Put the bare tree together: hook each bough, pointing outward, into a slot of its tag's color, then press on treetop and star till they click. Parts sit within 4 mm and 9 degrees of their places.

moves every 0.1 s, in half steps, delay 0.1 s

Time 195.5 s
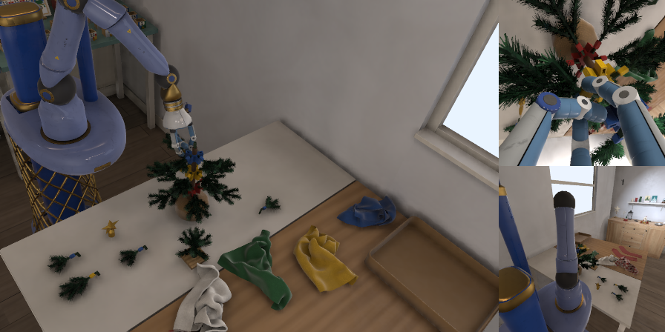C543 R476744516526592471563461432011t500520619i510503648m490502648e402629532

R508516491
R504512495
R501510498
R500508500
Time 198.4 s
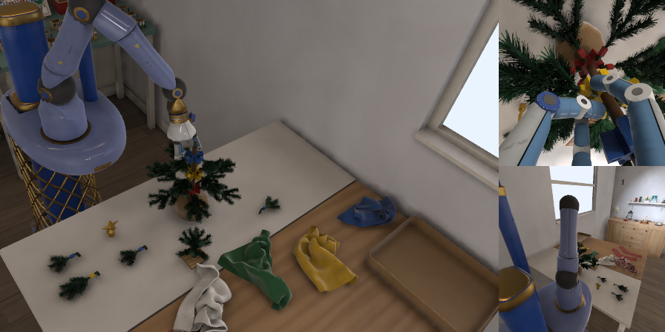C543 R478751514519596479565472430023t500519623i517510647m483509647e409633526

R492482506485500487500
R483466517484500484500
R478456521488500490500
R476458514492498509500
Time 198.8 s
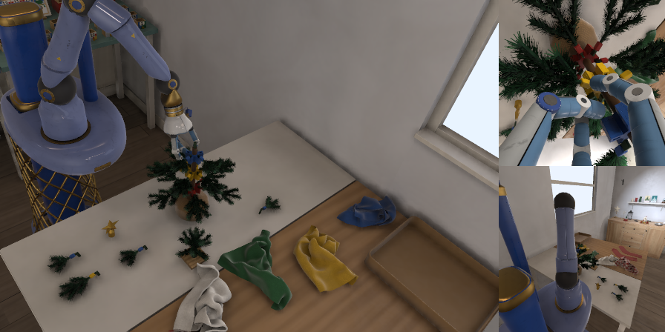C543 R476746516527592471563461433022t500519623i517510647m483509647e405630532

R472466500497492532500
R454476465507482548500
R438482430518470554500
R432486407525460544500
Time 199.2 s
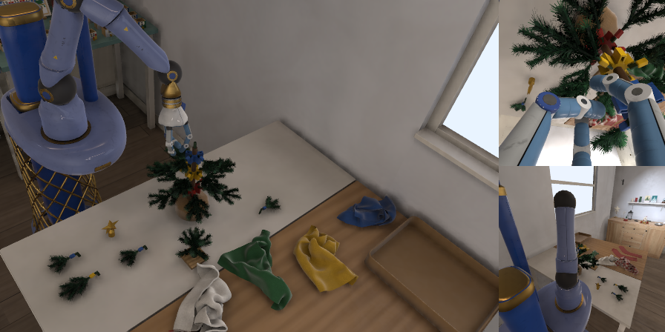C543 R465739510504597475579482441022t500519623i517510647m484509647e399628530

R435492394530454530500
R440502385528448513500
R446514383527442496500
R452534385520440483500
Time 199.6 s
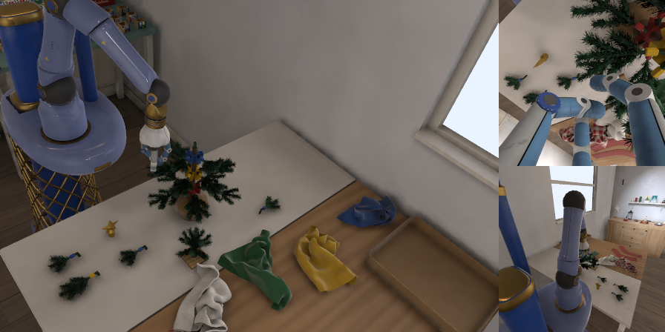C543 R452739488498600495596501474022t500519623i517510647m484509647e395629520

R457552389513440472500
R459568396507442467500e467528405
R460576402502446466500
R459580406500452466500
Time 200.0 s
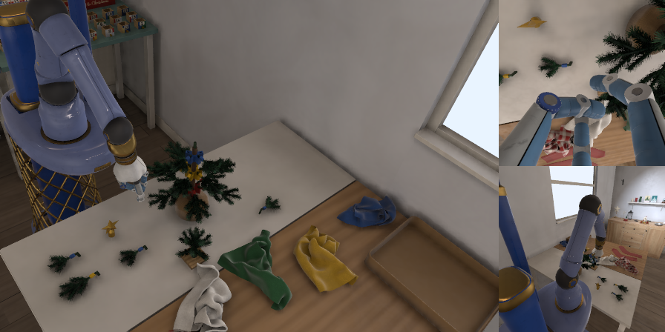C543 R443753465519598506597481514022t500519623i517510647m484509647e388634500

R456582409498456467500
R451580412499460473500
R444578414501464477500
R438574415503468484500
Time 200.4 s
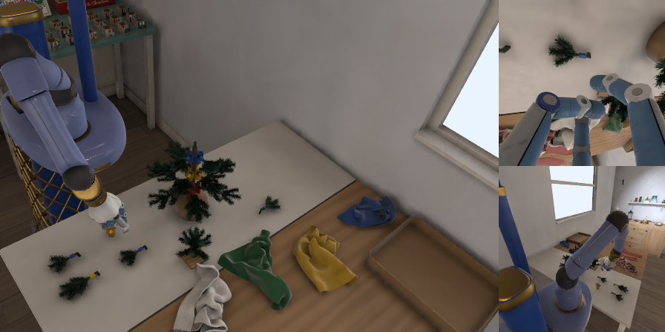C543 R433770447534593515583463541022t500519623i517510647m484509647e372652476

R434570417505468488500
R431566420506470492500
R435558425507474495500
R446544443505482497500
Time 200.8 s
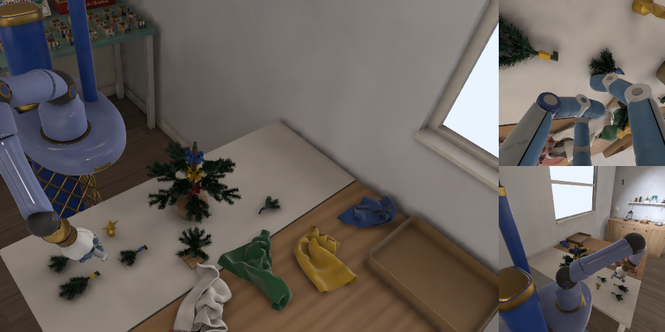C543 R420782432536590526571456555022t500519623i517510647m484509647e363668465

R464530462504488498500
R483514480
hold
R500500500
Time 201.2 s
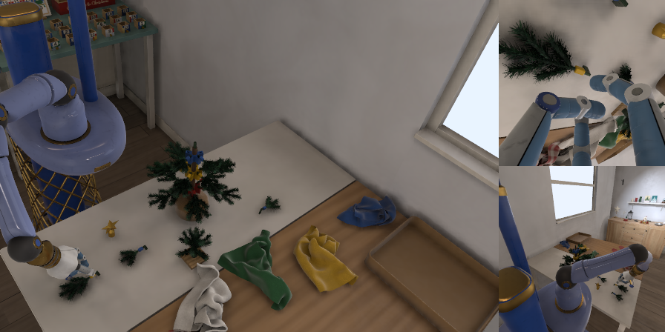C543 R413787425535588532566453559022t500519623i517510647m484509647e360680460

hold
R502502501
R505512504498498499500
R506526508500498497500
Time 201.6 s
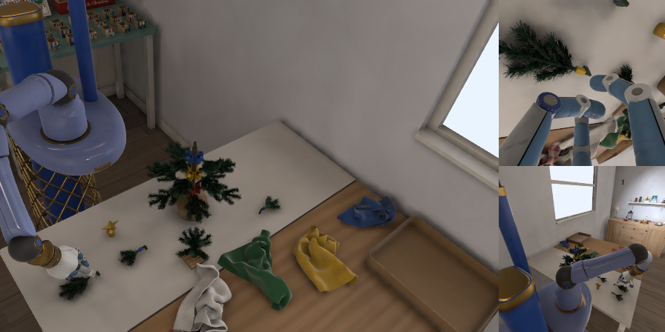C543 R413788425535588531566453559022t500519623i517510647m484509647e361680460

R506538508
R505542507501500498500
R505538504
R502530501
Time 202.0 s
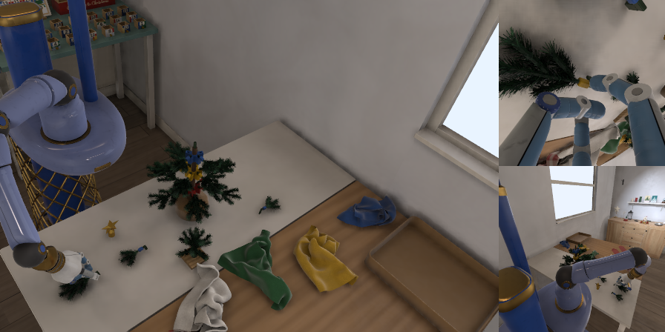C543 R414797427536588532565452559022t500519623i517510647m484509647e361687458

R499518502
R500506500
hold
hold
Ri492495500m508496500
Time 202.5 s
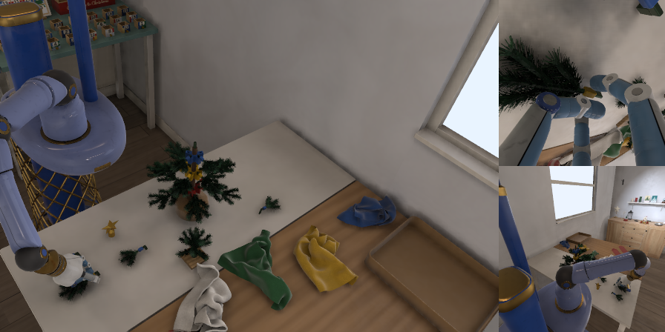C543 R414799427536588532565452559022t500519623i517510647m484509647e361688457

Ri491495500m510495500
hold
Ri494497499m505497499
Ri491495497m508495497
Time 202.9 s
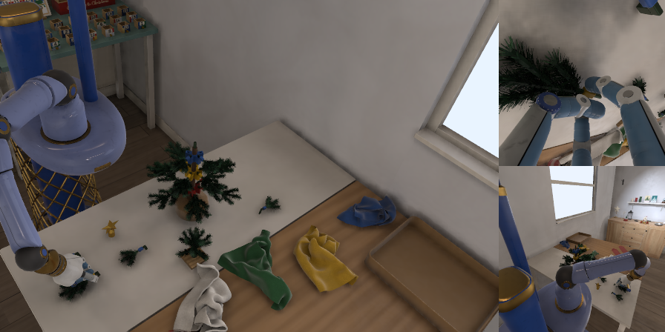C543 R414799427536588532565452559013t500519623i511506648m490506648e361688457

Ri487494495m511494495
Ri485493493m513493492
Rt500501497i482494491m515494491
Ri481495489m517496490
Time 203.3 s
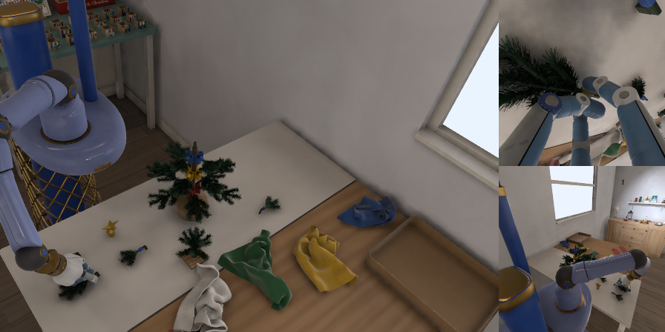C543 R414799427536588532565452559011t500519622i509503648m490502648e361688457

Ri480497489m519498490
hold
hold
R500484500
R502464501
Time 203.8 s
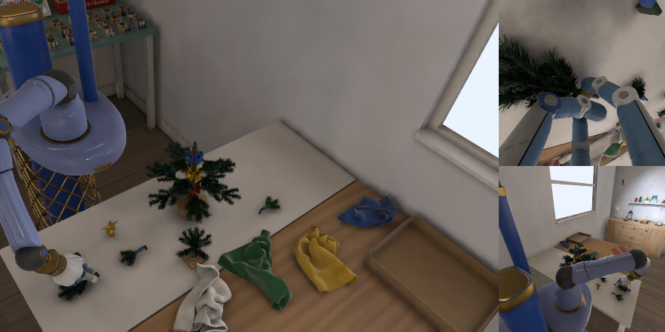C543 R414799427536588532565452559011t500520620i509502647m490502647e361688457

R510438513500510503500
R522418526502526507500
R540412549506550515500
R555416569510568519500
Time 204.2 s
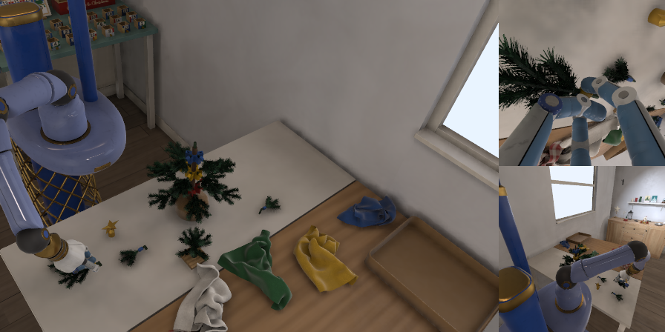C543 R419782432537589526578455544011t500520620i509502647m490502647e363670464

R559422583513578521500
R558426587516582524500
R552428590520582529500
R549424595520580532500
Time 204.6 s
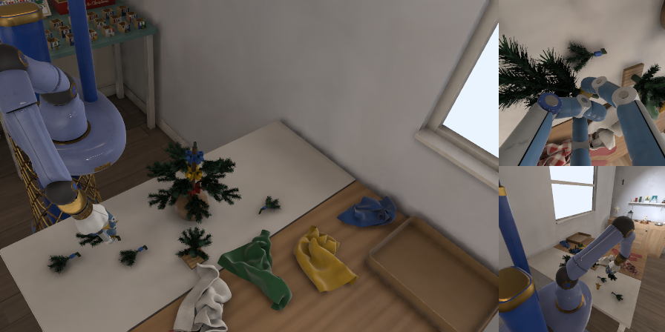C543 R432767450532594514594469488011t500520620i509502647m490502647e377646481

R543418598520576535500
R539416600519572537500
R538420602516566540500
R540420606512562541500
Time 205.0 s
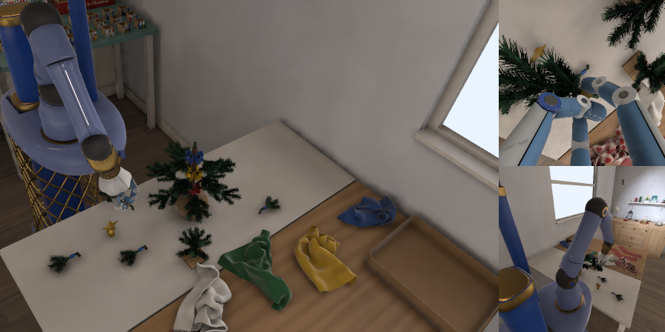C543 R439752468518598513581493442011t500520620i509502647m490502647e389634500

R544426607505558541500
R548432608498556537500
R560444609489556532500
R568456609484554526500
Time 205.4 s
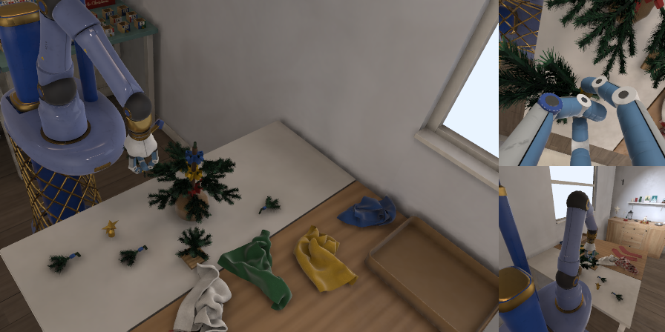C543 R450735494495599509543510410011t500520620i509502647m490502647e394628522

R581470606476552516500
R588482601470552509500
R596492598463550501500
R601502589460548495500
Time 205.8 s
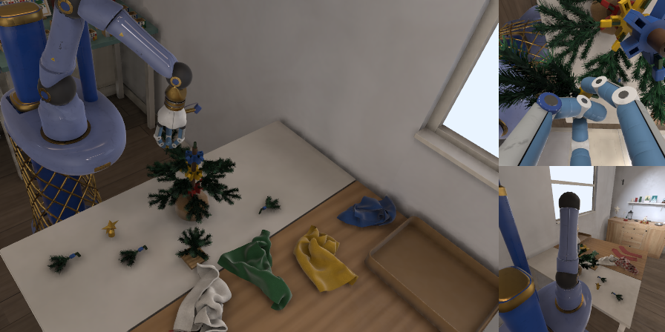C543 R466731512487599494511495401011t500520620i509502647m490502647e401629527

R605514574459546490500
R602526556463542485500
R576536524470530486500
R545542496481520489500
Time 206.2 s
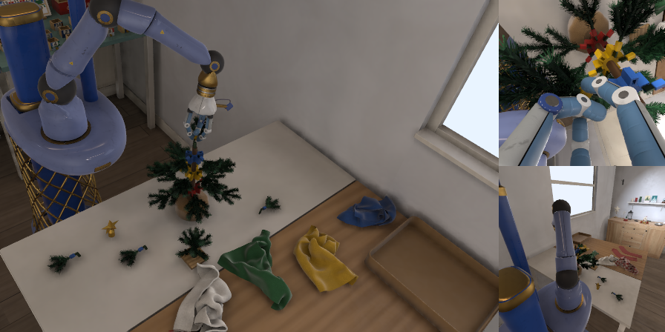C543 R489735526489594469477467409011t500520620i509502647m490502647e423640537

R515540473491510492500
R498536465
R494520476
R496506489
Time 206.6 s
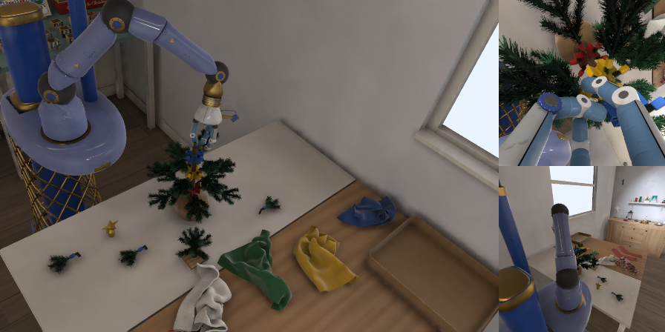C543 R490742521490593465471464411011t500520620i509502647m490502647e427643537

hold
R498500499
R498502499
R498510490499500502500
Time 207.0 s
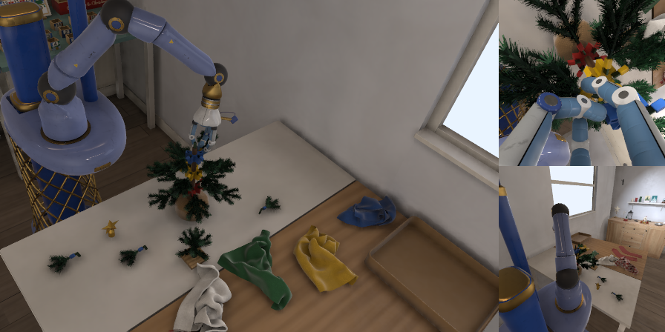C543 R490742521490593465471464411011t500520620i509502647m490502647e426642537

R496518483499502502500
R496520483
R496518489
R497512495
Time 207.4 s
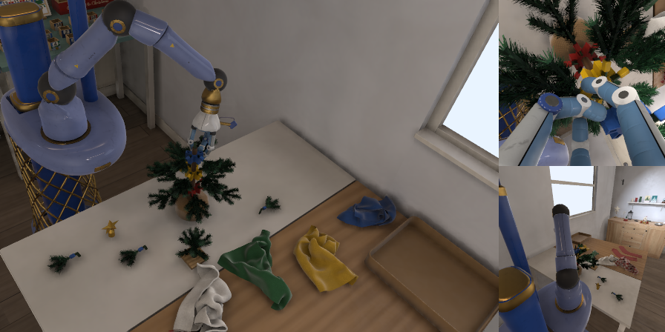C543 R489746518489593465471463412011t500520620i509502647m490502647e428644536

R498508499
R500508500
R500508500501500498500
hold
